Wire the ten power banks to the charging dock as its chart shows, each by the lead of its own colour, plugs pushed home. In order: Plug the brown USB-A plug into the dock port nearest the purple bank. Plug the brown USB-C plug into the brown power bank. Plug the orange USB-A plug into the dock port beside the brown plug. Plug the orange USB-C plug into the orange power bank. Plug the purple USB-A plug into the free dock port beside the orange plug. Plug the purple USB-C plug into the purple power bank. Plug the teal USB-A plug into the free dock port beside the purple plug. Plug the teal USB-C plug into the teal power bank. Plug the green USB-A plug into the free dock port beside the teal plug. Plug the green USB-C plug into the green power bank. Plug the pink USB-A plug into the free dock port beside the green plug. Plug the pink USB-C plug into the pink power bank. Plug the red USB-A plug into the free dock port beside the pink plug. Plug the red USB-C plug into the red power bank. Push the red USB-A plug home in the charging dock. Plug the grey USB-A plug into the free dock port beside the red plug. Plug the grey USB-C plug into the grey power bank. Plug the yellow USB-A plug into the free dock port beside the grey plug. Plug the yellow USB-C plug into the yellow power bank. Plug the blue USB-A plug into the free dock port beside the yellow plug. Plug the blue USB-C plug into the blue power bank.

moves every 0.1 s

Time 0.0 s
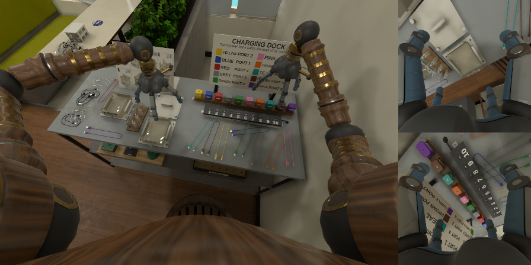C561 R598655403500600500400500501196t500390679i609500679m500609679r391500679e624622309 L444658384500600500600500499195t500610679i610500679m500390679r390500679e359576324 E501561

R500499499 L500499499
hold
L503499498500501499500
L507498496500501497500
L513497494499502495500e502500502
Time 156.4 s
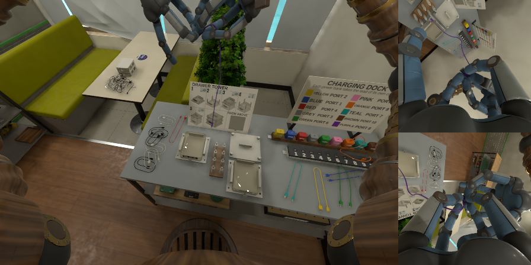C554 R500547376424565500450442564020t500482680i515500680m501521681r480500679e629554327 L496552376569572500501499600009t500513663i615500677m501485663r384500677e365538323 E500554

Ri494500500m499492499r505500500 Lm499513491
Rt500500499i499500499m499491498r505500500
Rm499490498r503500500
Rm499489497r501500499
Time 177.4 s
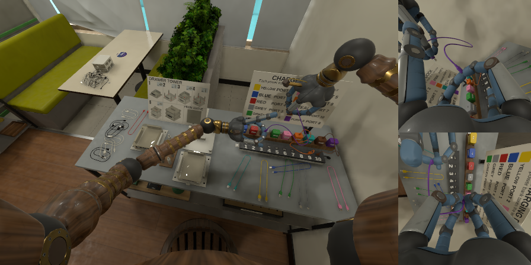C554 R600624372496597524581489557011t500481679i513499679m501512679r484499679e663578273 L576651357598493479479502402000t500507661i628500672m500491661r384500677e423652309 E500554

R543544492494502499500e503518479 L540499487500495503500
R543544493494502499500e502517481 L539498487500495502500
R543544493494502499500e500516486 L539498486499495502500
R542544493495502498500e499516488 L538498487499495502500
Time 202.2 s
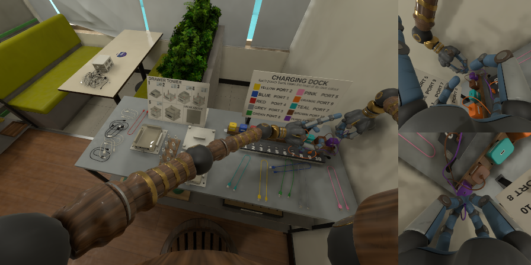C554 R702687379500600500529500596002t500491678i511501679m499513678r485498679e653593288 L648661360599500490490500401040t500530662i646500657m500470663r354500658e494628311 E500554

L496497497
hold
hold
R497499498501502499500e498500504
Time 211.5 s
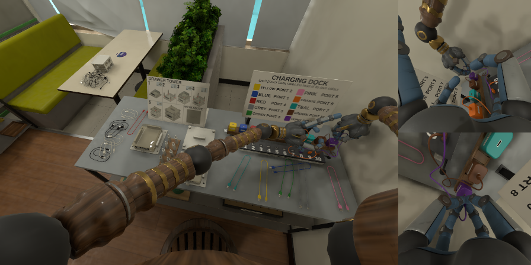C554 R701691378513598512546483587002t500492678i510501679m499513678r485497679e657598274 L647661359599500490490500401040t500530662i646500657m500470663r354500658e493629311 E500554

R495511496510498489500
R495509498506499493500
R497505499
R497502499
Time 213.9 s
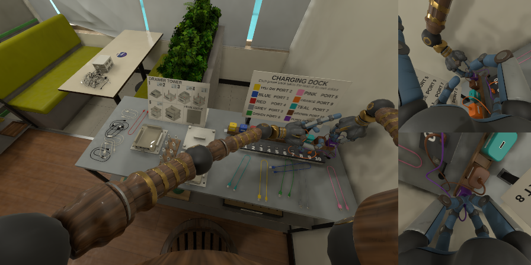C554 R701696379504600508547492588001t500492678i510502679m499513678r485497678e654601282 L648661360599500490490500401040t500530662i646500657m500470663r354500658e494629311 E500554

R499503498
R499501498
R499500498
hold
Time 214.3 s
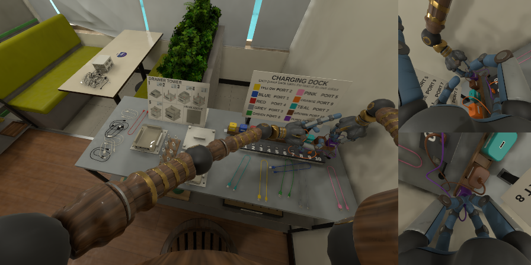C554 R701696378503600508547492588001t500492678i510502679m499513678r485497679e653601281 L647661360599500490490500401040t500530662i646500657m500470663r354500658e494629311 E500554

hold
Rt500506496i488498492m501489493r513503493 L489502495504503502500t500495500m500505500
R498500499t500492499i504498497m501503497r499503497 L480507492508506505500
R498499499t500480501i521498500m501519500r483503500 L466513490512510508500m500505500
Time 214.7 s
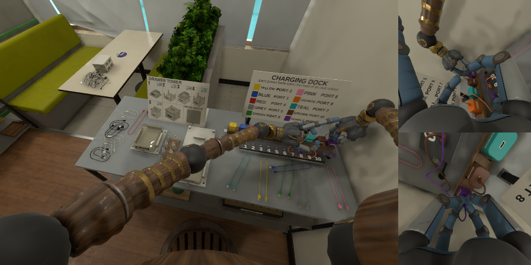C554 R701696378503600507547492588006t500489677i512501677m499514677r484497678e653601281 L642664357599506484484507402032t500525662i646500657m500474663r354500658e488631313 E500554

R498497499t500476502i522499500m501524502r477503501 L455518485517514511500t500496500m500505500
R498490498t500481502i528500502m501523503r477502502 L448522483520517513500t500497498i498500502m500506497r501500501e458496527
R496485498t500482501i522500501m500512501r488500501 L446523480522519513500t500499500i500500501m500502500r499500500e461490527
R493477500t500492500i517500501r496500500 L446522481523520512500t500499499m500503498r500500501e466487525
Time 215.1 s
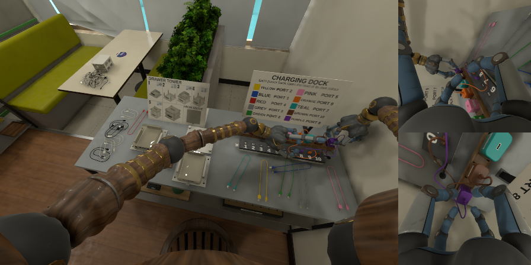C554 R700692378504600507547492588055t500463679i540500678m500538679r462500679e655599279 L621674349590531468459531414025t500523662i646500657m500479662r353500657e468632323 E500554

R488470501t500496500i511499501e506486497 L448521481523520512500t500495497i494500505m500509495r506500505e471485522
R485462499t500501500e508482494 L448519481523521511500t500501500i499500500m500500501r501500500e474483520
R485454497i501499500e508481492 L449517481523521511500t500498499i500500499m500504498r502500502e476481518
R488446493i494500500e509478490 L450515481523521510500t500502503i503500497m500495504r496500497e478480518
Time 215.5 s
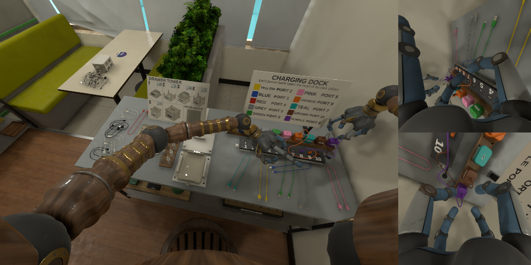C554 R695678378504600508547491588057t500462679i547500679m500538679r462500679e659592273 L601683342575553460435547440020t500521661i639500663m500482661r356500659e452627332 E500554

R492438489i491500500e510473488 L452513481523521509500m500496502e479479517
R492435486e510472487 L452511481523522509500i504500497e481476517
R489435487501498502500i495500500e508472488 L453509481523522509500e483473517
R478439490501495504500e506475490 L453506481523521510500e485470517
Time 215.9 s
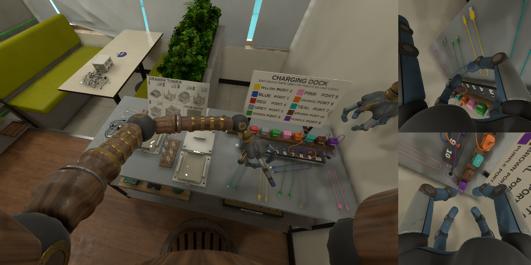C554 R690647373503600509545490589057t500462679i539500679m500538679r462500679e664579265 L578689333553577464416552486024t500522663i641500662m500478663r354500658e440618339 E500554

R467443494502492505500e504479494 L453503480523521510500i505500496e489467517
R459448498502490505500e502484497 L454500480522522511500i505500496e494463517
R454450500502489506500e501486500 L454496480521521512500e500459517
R452452500503489507500e501486501 L455490479520520515500
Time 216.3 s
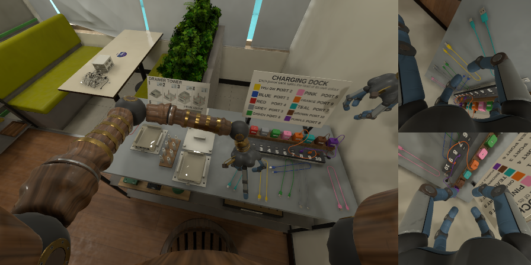C554 R672625373495599513532490594057t500462679i538500679m500538679r462500679e666571260 L558689325531593480411536528024t500522663i644500659m500478663r354500658e434603346 E500554

R452452500503488507500 L455485479519519517500i502500498
R452452500503488507500 L458483479516517518500
R450452500503488507500e498488510 L464485482513513518500e517478505
R449452501503488507500e498486512 L475501487508509514500e528479502
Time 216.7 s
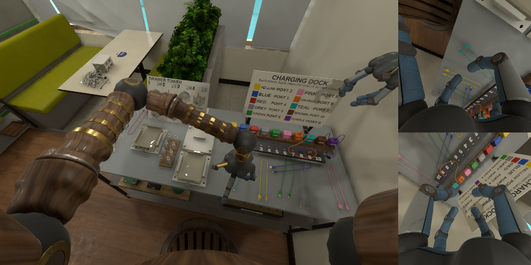C554 R651605373484597516516487598057t500462679i538500679m500538679r462500679e666565261 L540684318506600497415507552024t500522663i644500660m500478663r354500658e439588351 E500554

R448453501503487507500e497487515 L486520493504505509500i503500497
R448454501503487507500e496488518 L494532498502502505500
R448455501504488506500e496489517 L497536498
R447455501504488507500e495489520 L498529499
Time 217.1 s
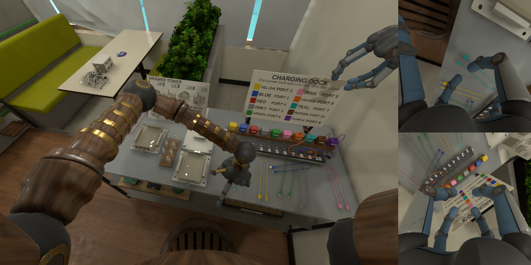C554 R628586374473595517499482598057t500462679i538500679m500538679r462500679e665559265 L538698317500600499416500555024t500522663i644500660m500478663r354500658e446589350 E500554

R446455500503487507500e494489522 L499519499
R446457500503487507500e492489526 L499510498
R447457501504488507500e491490527
R446458501504488507500e490491528 L499499499
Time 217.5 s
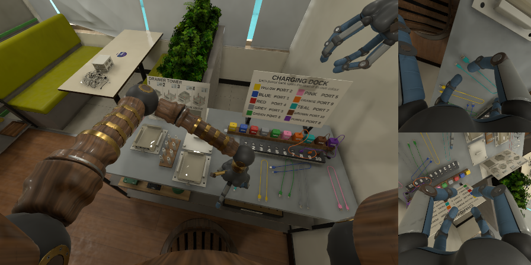C554 R605567374462591516483477596057t500462679i538500679m500538679r462500679e662553275 L538702317500600500416500555024t500522663i644500660m500478663r354500658e447592349 E500554

R445458501504487507500e488489530
R443459500504487507500e486489532
R443459500503488507500e484488533
R443460501503488508500e482490535
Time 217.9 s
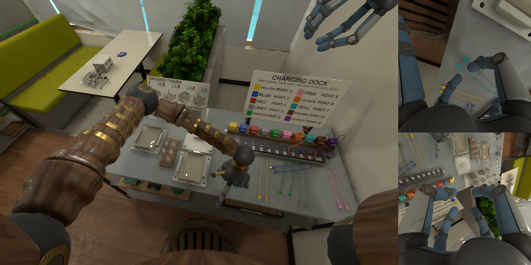C554 R581550375451587512468470590057t500462679i538500679m500538679r462500679e657546287 L538702317500600500416500555024t500522663i644500660m500478663r354500658e447592349 E500554

R443461501504488508500e481491534
R443463500504488508500e479491534
R442464500504489508500e477491534
R442464500504489508500e475492534
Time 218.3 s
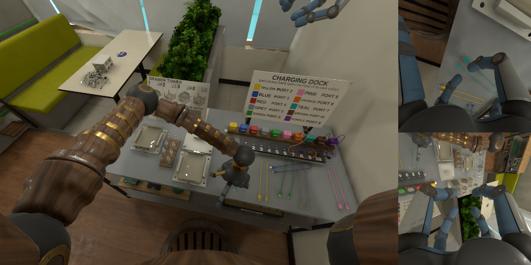C554 R556533375441580507457461582057t500462679i538500679m500538679r462500679e648540301 L538702317500600500416500555024t500522663i644500660m500478663r354500658e447592349 E500554

R442466500504490508500e473492534
R443468501503490509500e472494533
R447470501503491508500e472493530
R458477500503493507500e478497523
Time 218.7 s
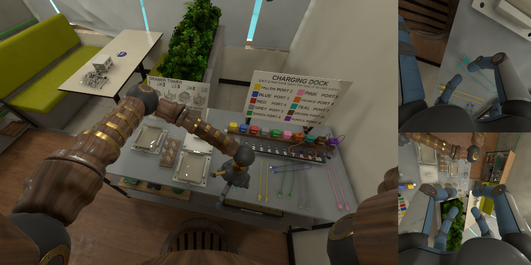C554 R533520376432573501450453573057t500462679i538500679m500538679r462500679e636535315 L538702317500600500416500555024t500522663i644500660m500478663r354500658e447592349 E500554

R472485499502496505500
R486491498501498503500
hold
hold
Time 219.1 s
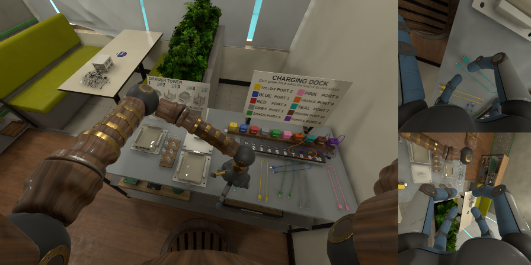C554 R528517376429571500450450571057t500462679i538500679m500538679r462500679e632535318 L538702317500600500416500555024t500522663i644500660m500478663r354500658e448592349 E500554

hold
hold
hold
R497500499 L499500500
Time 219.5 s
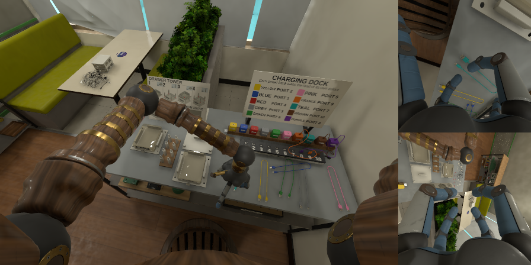C554 R528517376429571500450450571057t500462679i538500679m500538679r462500679e632535318 L538702317500600500416500555024t500522663i644500660m500478663r354500658e447592349 E500554

R497501499 L500501500
L500500500
hold
R499499498
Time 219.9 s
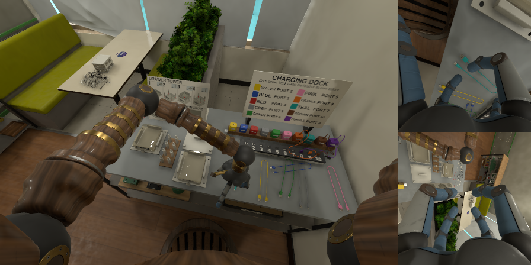C554 R528518376429571500450450571057t500462679i538500679m500538679r462500679e632535319 L539702317500600500416500555024t500522663i644500660m500478663r354500658e448592349 E500554

hold
L499501498
L498507498
L497514497
L497522496
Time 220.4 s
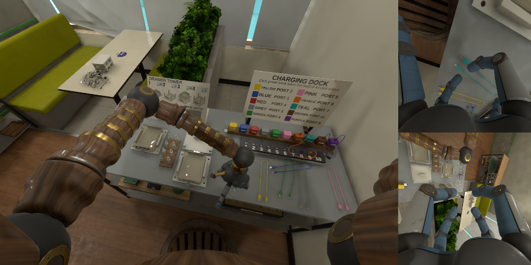C554 R528518376429571500450450571057t500462679i538500679m500538679r462500679e632535319 L538705317500600500416500555024t500522663i644500660m500478663r354500658e448595348 E500554

L497526495
L497525496e503514495
L498520498e503510496
L498516498e502508497
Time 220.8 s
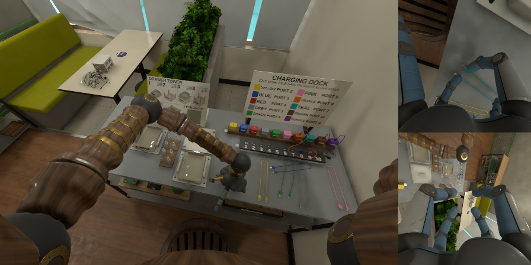C554 R528518376429571500450450571057t500462679i538500679m500538679r462500679e632535319 L538715316500600500416500555024t500522663i644500660m500478663r354500658e449601346 E500554

L498511498
L499506499
L499503500
hold
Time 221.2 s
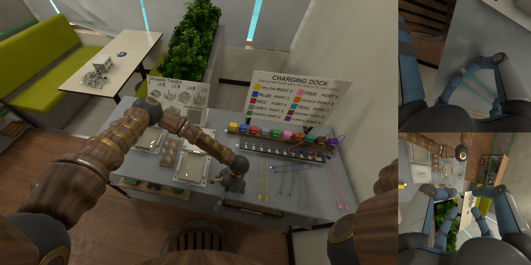C554 R528518376429571500450450571057t500462679i538500679m500538679r462500679e632535319 L537720315500600500416500555023t500522663i644500660m501479661r354500658e449603345 E500554

L499501499m499499502
L499501499
hold
Lm499497503
hold
Lt500496500i502500498m499501502
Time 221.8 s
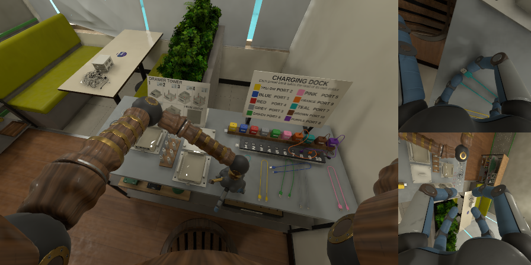C554 R528518376429571500450450571057t500462679i538500679m500538679r462500679e632535319 L538720315500600499416501555022t500522663i644500660m500480662r354500658e449603345 E500554

Lt500495500m499503502
Lt500495500m500503501
Lt500495500m500504501
Lt500495500m499504501
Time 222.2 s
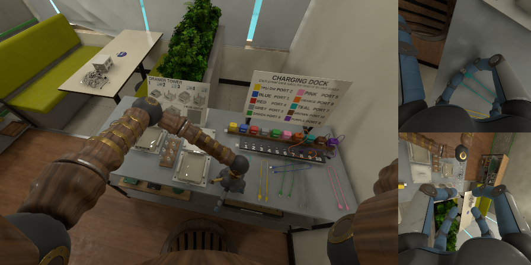C554 R528518376429571500450450571057t500462679i538500679m500538679r462500679e632535319 L538720315500600499416501555013t500516663i643500661m501484662r354500658e449603345 E500554

Lt500495500m499504501
Lt500498498m499502498
Lt500497497i501500499m499504496r503500502
Li499500501r504500504
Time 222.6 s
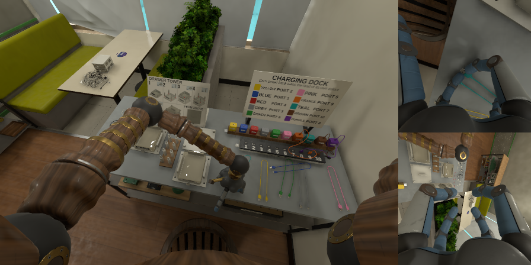C554 R528518376429571500450450571057t500462679i538500679m500538679r462500679e632535319 L538720315500600500416500555009t500514663i642500661m501485662r355500658e449603345 E500554

Lt500496498i499500501m499506497r504500504
Li499500501r507500505
Lr504500503
Lt500495497i498500501
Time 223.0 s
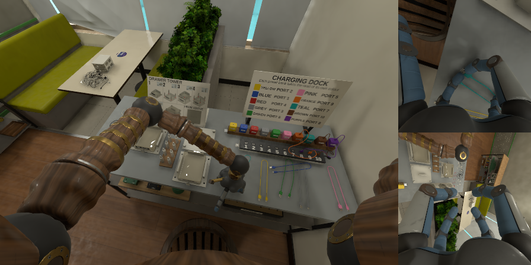C554 R528518376429571500450450571057t500462679i538500679m500538679r462500679e632535319 L538720315500600500416500555009t500514663i641500662m501485662r360500663e449603345 E500554

hold
L498500499
L498499499i495500504m499507496r501500501
L498498498t500495496i492500506m499508495
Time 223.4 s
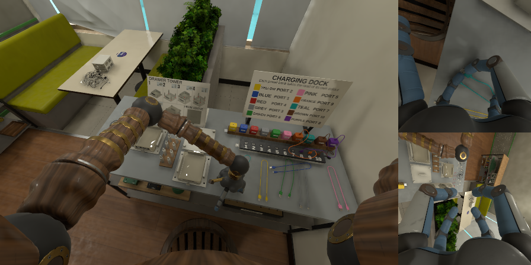C554 R528518376429571500450450571057t500462679i538500679m500538679r462500679e632535319 L538719316501600501416500555009t500513663i638500664m500485663r362500665e449603345 E500554

L498495498m500509494r501500501
L499492499t500494495m500510493r502500501
L500490499t500493495i497500502r502500502
L500491499i497500502m500511492r502500502
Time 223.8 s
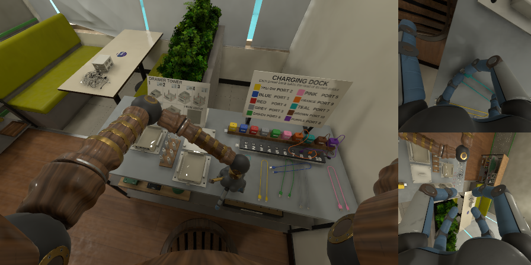C554 R528518376429571500450450571057t500462679i538500679m500538679r462500679e632535319 L537717315500600500416500555009t500513663i631500669m500485663r364500666e449601346 E500554

L499493499t500494495i495500503m500510493r507500504
L499495499t500496496i494500503m500507495r506500504
L499497499i494500503
Lt500496497i494500503m499507495
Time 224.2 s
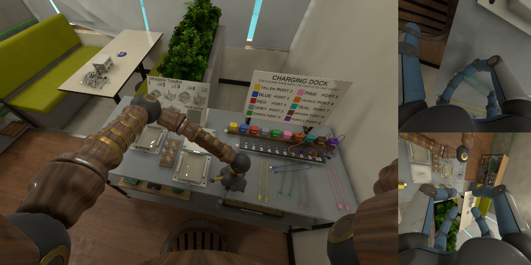C554 R528518376429571500450450571057t500462679i538500679m500538679r462500679e632535319 L537715315500600500416500555009t500514663i624500673m501485663r375500673e448600346 E500554

Li494500503
Li494500503
hold
Lt500495497i496500501r496500497
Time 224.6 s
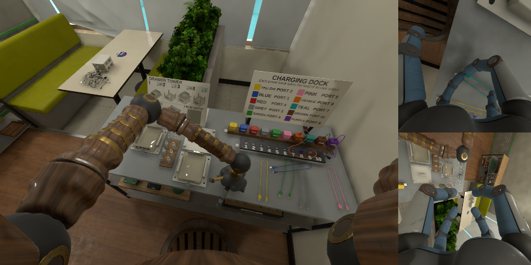C554 R528518376429571500450450571057t500462679i538500679m500538679r462500679e632535319 L537715315500600500416500555009t500514663i618500676m500485663r375500674e448600346 E500554

L499498499
L499493499
L499486499
L499476499e498485505
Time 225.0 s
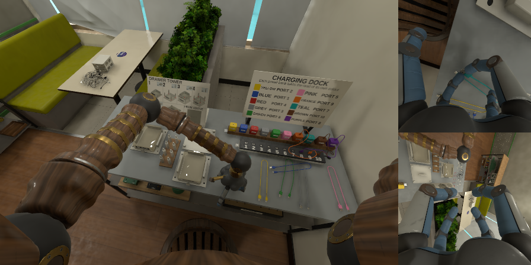C554 R528518376429571500450450571057t500462679i538500679m500538679r462500679e632535319 L537712315500600500416500555009t500513663i615500677m500485663r377500675e448599347 E500554

L499467499e498478507
L500458500t500495496m500508495
L499452499t500494495m500509494
L499447499t500493495m500511493e495470507
